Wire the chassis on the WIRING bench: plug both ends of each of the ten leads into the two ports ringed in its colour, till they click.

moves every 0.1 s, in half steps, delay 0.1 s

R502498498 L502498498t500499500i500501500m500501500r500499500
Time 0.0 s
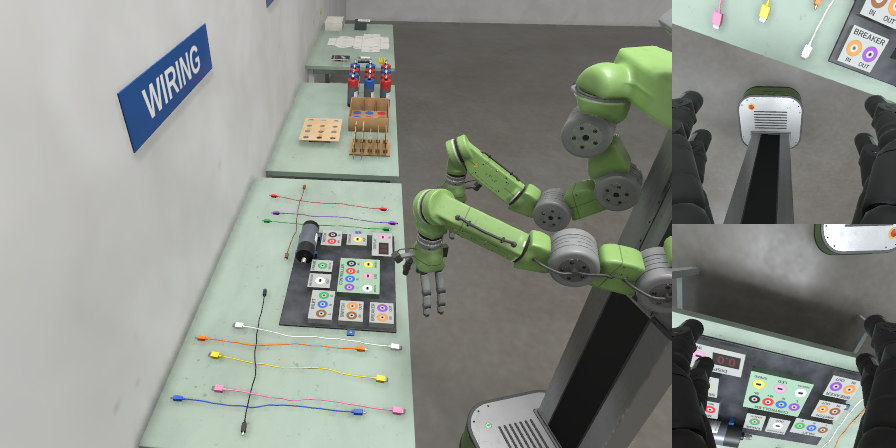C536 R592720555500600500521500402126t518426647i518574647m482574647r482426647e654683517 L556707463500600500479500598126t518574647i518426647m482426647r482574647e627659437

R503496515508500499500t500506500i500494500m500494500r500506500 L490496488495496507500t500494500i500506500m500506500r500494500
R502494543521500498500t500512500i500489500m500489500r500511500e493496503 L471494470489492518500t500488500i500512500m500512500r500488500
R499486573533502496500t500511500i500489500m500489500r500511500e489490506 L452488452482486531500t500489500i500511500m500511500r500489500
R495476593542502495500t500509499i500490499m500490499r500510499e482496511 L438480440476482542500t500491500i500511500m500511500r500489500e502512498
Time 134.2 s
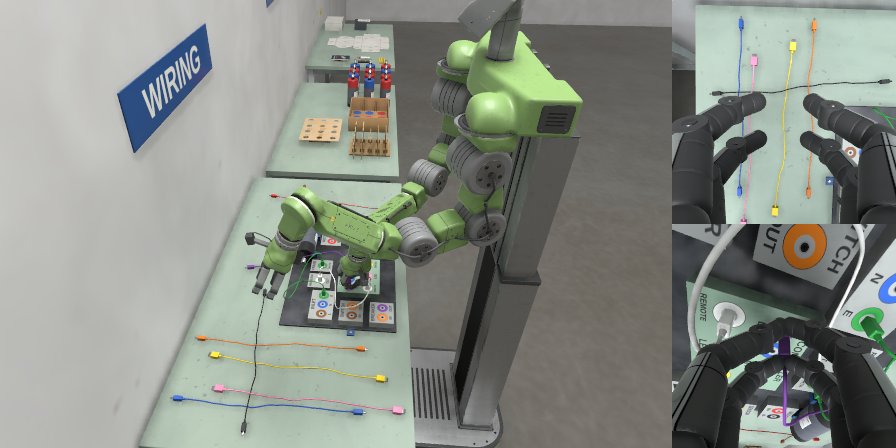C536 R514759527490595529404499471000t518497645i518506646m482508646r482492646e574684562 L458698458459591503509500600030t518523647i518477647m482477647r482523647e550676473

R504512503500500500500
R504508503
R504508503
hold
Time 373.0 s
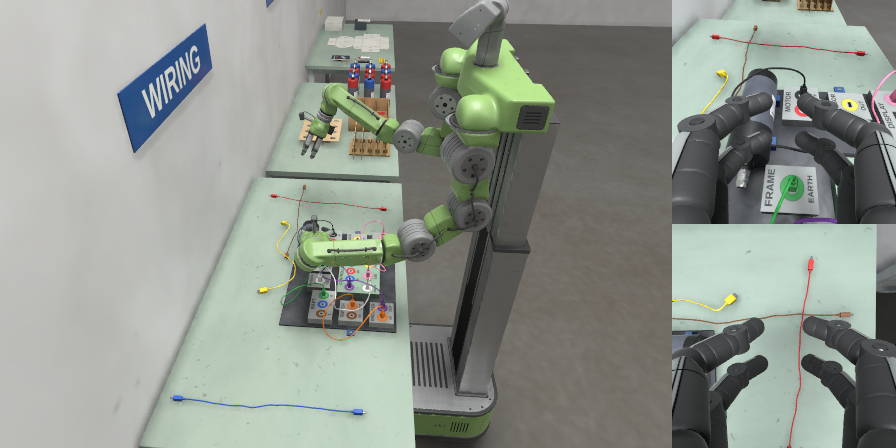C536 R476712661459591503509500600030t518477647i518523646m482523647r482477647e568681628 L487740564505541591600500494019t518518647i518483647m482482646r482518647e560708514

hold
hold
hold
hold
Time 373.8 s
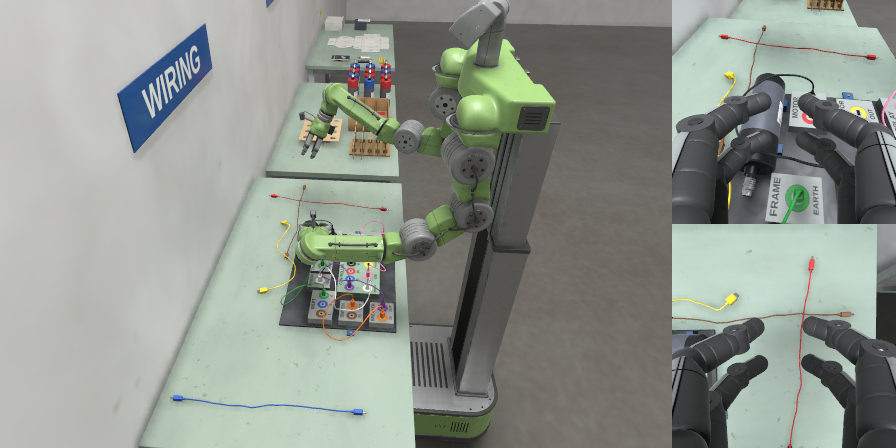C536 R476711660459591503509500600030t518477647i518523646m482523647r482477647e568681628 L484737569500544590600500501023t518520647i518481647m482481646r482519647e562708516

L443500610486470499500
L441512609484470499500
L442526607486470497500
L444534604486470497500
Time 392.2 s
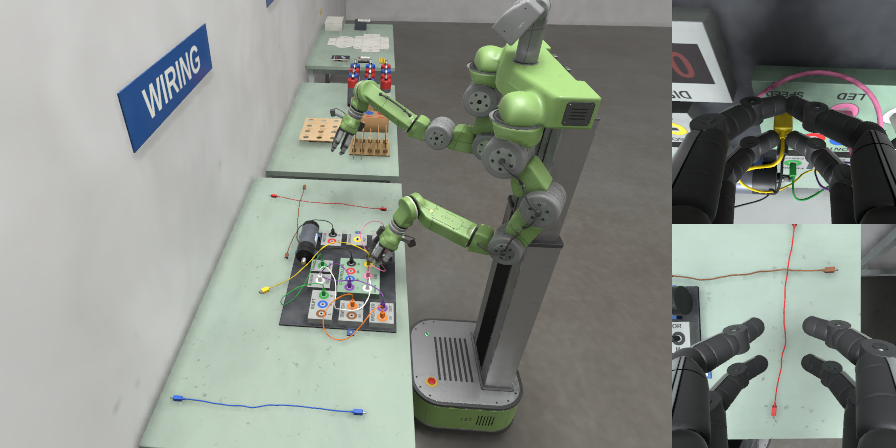C536 R505711667459591504509500600030t518477647i518523646m482523647r482477647e595681635 L535764560456590505491502400000t518508642i518495642m482489647r482510647e627712515

Lt500492497i500510495m500520490r500480490
Lt500475485i500534476m500539473r500461473
Lt500465474i500545457m500552452r500448452
Lt500472480i500537466m500549458r500451458
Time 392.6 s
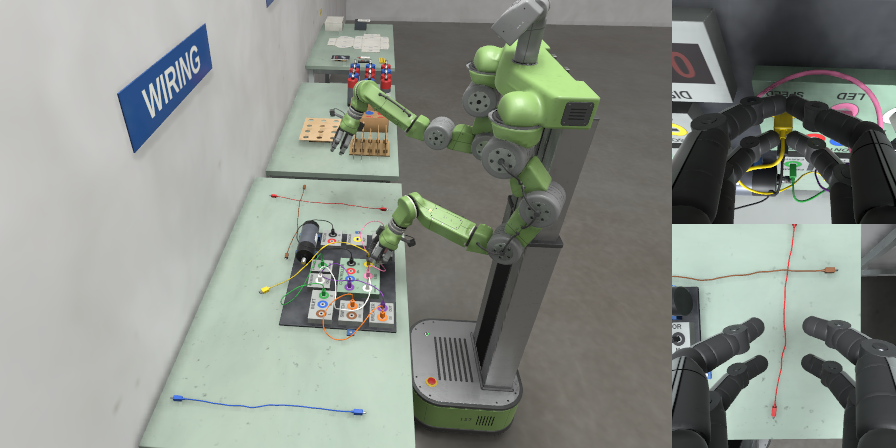C536 R504711667459591504509500600030t518477647i518523646m482523647r482477647e595681635 L535763560457590505491501400000t518506642i518496642m482489647r482510647e627712516

Lt500479485i500531475m500544467r500457467
Lt500485491i500524484m500537476r500463476
Lt500492494i500516490m500529483r500471483
Lt500498498i500507496m500520490r500480490
Lt500504502i500497502m500511496r500489496
Lt500506503i500493504m500506498r500494498
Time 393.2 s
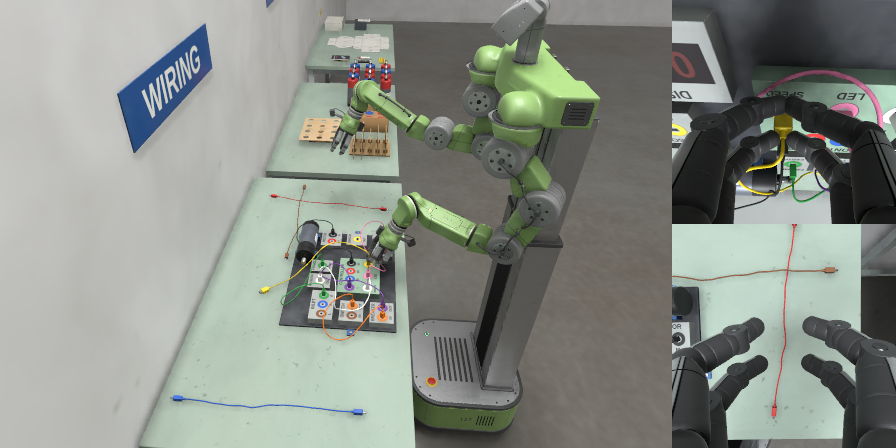C536 R504711667459591504509500600030t518477647i518523646m482523647r482477647e595681635 L535763560457590505491502400000t518507641i518496642m482489647r482510647e627712516

hold
Lt500495498i500507497m500516493r500484493
Lt500477488i500531479m500536477r500464477
Lt500466476i500544459m500550456r500450456
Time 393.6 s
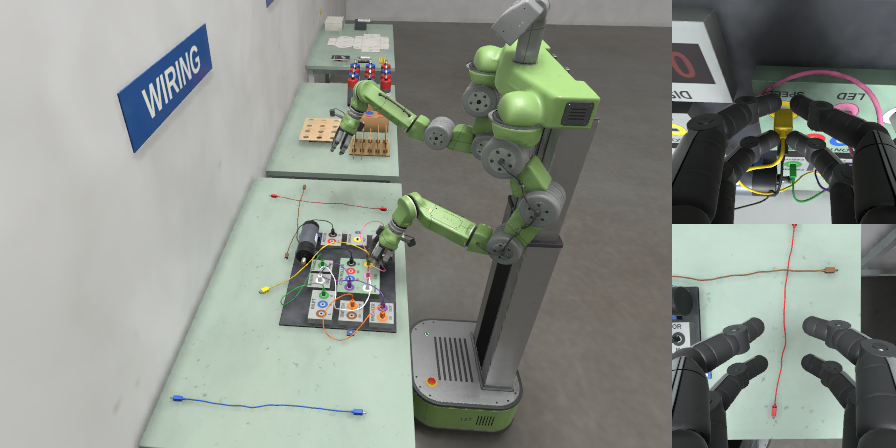C536 R504711667459591504509500600030t518477647i518523646m482523647r482477647e595681635 L535763560457590505491502400003t518511643i518491645m482489647r482510647e627712516

Li500539463m500550455r500450455
Lt500477484i500533473m500545465r500455465
Lt500484489i500526481m500539473r500461473
Lt500490493i500518488m500532481r500468481
Lt500496497i500510495m500523488r500477488
Lt500502501i500500501m500514494r500486494
Lt500507503i500493504m500506498r500494498
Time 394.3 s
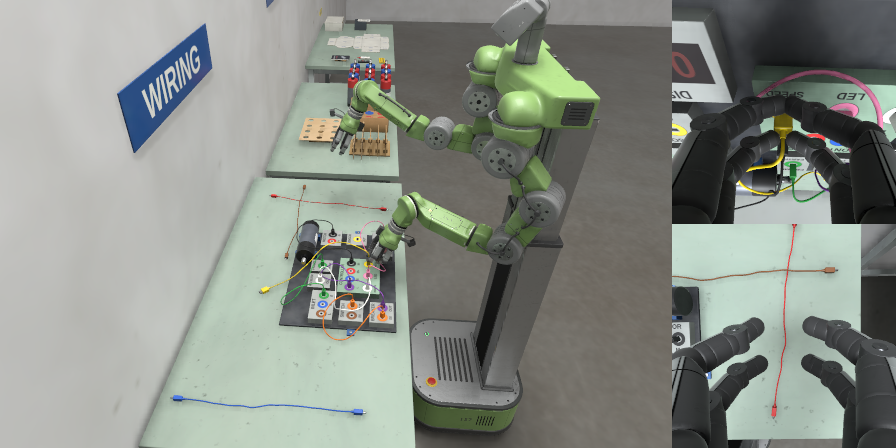C536 R504711667459591504509500600030t518477647i518523646m482523647r482477647e595681635 L535763560457590505491502400000t518506641i518496642m482489647r482510647e627712516

hold
Lt500496499i500506497m500516493r500484493
Lt500477488i500530480m500536477r500464477
Lt500465476i500544460m500550456r500450456
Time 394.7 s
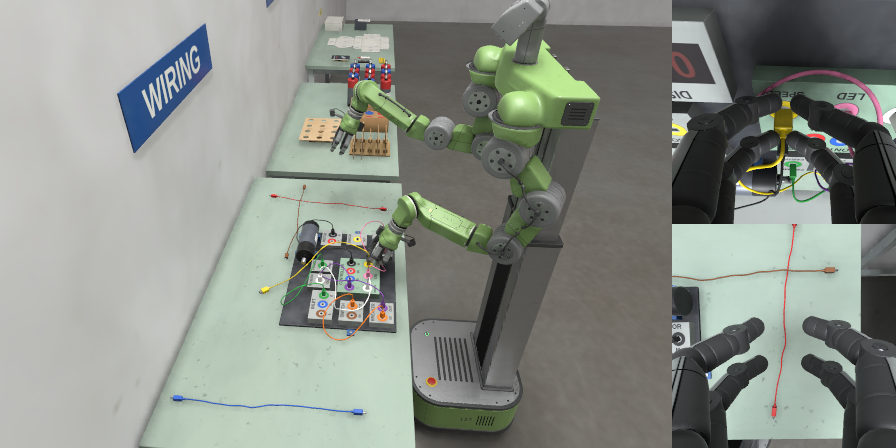C536 R504711667459591504509500600030t518477647i518523646m482523647r482477647e595681635 L535763560457590505491502400003t518511643i518492645m482489647r482510647e627712516

Lt500470478i500539464
Lt500477483i500533473m500545464r500455464
Lt500483488i500526481m500539473r500461473
L502504498t500487491i500523485m500536477r500464477
L502502498t500496496i500510493m500524486r500476486
L502500498500500500500t500510502i500491503m500506497r500494497
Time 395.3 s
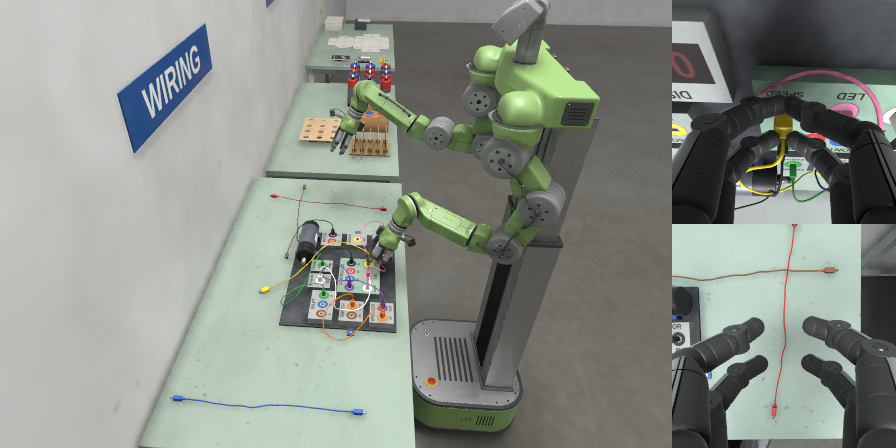C536 R504711667459591504509500600030t518477647i518523646m482523647r482477647e595681635 L535763560457590505491502400000t518506641i518496642m482489647r482510647e627712516

L502498498t500516504i500482506m500497500r500504500
Lm500496500r500505500
L502494498t500506502i500490503m500496500r500506500
L502488498t500499501i500498500r500503500
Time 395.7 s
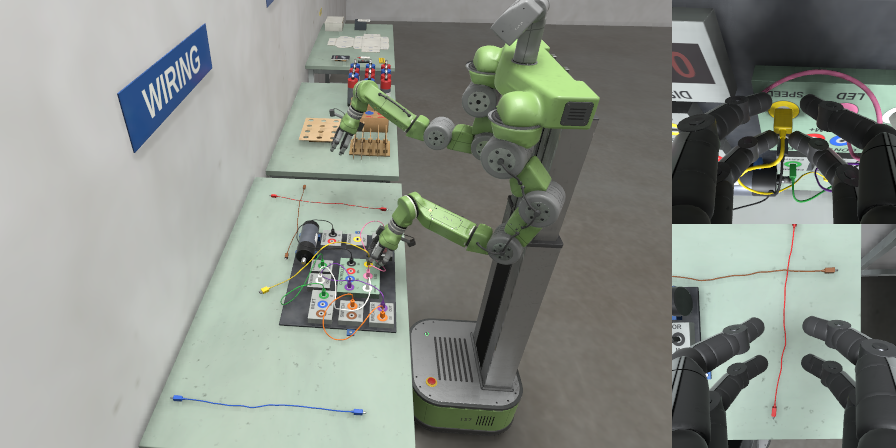C536 R504711667459591504509500600030t518477647i518523646m482523647r482477647e595681635 L535763560457590505491501400022t518520645i518482647m482488646r482512646e627712516

L502478498t500497501i500502500m500499500
L500464500t500497501e495500503
L500450500i500503500e493498505
L500446498498498500500t500498500
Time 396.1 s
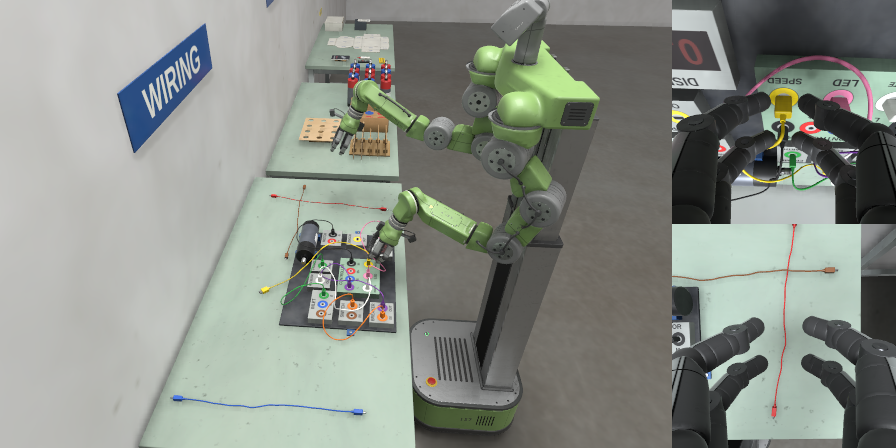C536 R504711667459591503509500600030t518477647i518523646m482523647r482477647e595681635 L535757560457590505491502400021t518518646i518481647m482485647r482515646e627711516

L499458496498488500500t500498500i500502499
L493468493498474500500
L486462487498458500500
L481456482498446500500i500501500
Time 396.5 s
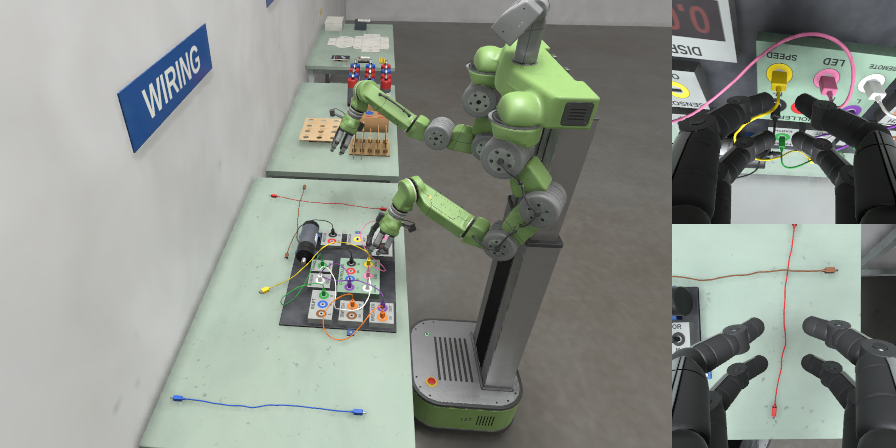C536 R504711667459591504509500600030t518477647i518523646m482523647r482477647e595681635 L534749558457590499504500400016t518516646i518484647m482485647r482515646e624710517

L478456476498440500500t500499500
L476460473500440502500
L473464473500438502500i500501500
L471466470500438500500i500501500
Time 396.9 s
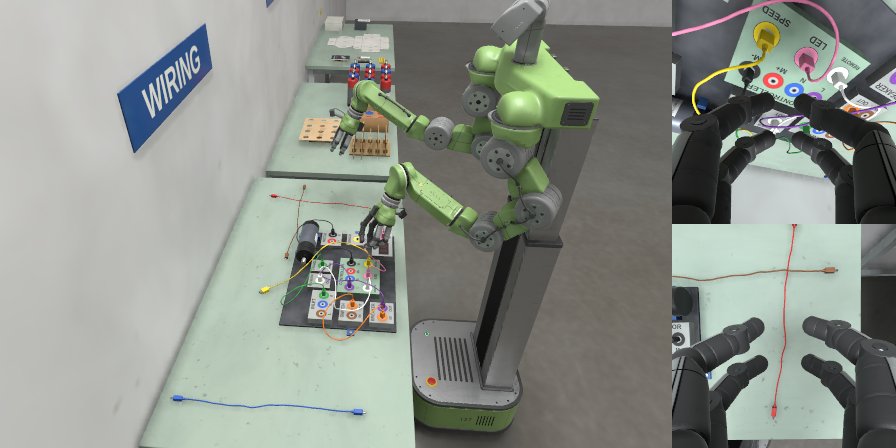C536 R504711668459591504509500600030t518477647i518523646m482523647r482477647e595681635 L529740553462590480546500411015t518515646i518484647m482485647r482515646e615706523

L469468468500440500500
L468472466502440498500t500506500i500495500m500494500r500506500
L466474463505440497500t500508500i500492500m500492500r500508500
L466474463509440496500
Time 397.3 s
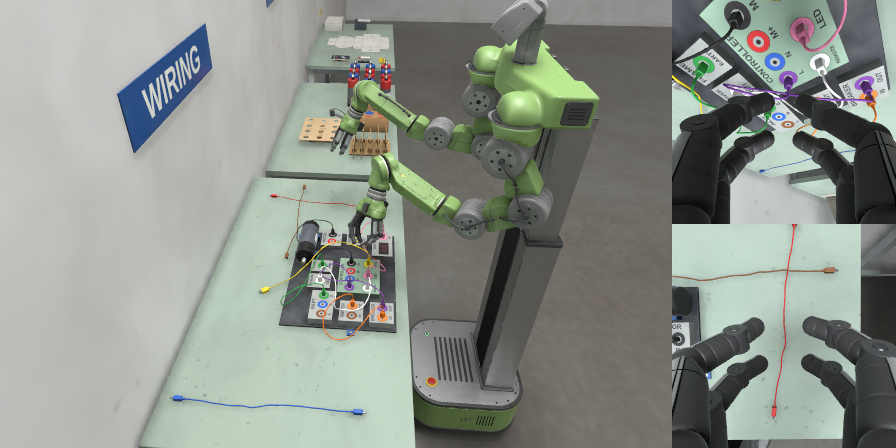C536 R504711668459591504509500600030t518477647i518523646m482523647r482477647e596681635 L522734546475591467580500440019t518518646i518483647m482483647r482518646e603700530

L466474461513440494500
L467476459517442495500
L467478459521444496500
L467478457521444498500t500500501e447466488
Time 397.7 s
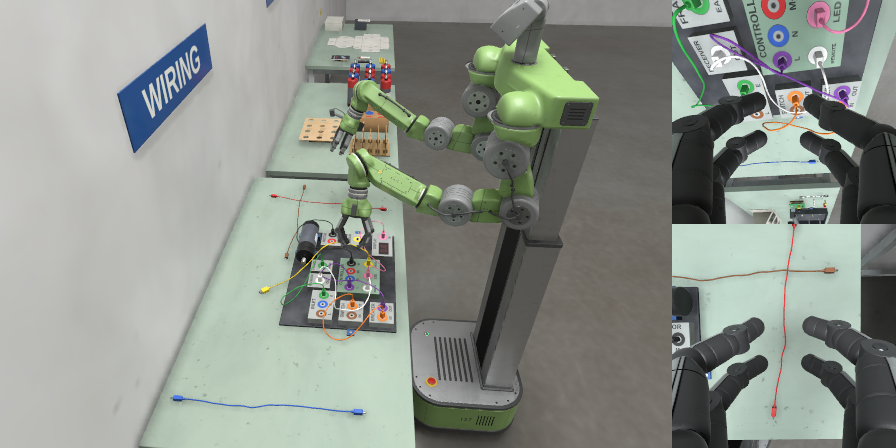C536 R504711668459591503509500600030t518477647i518523646m482523647r482477647e596681635 L515729538494595470598500480030t518523646i518477647m482477647r482523646e590690532

L468480455522444500500e448476482
L468482453522444504500
L468482451521444506500
L470482452523444508500
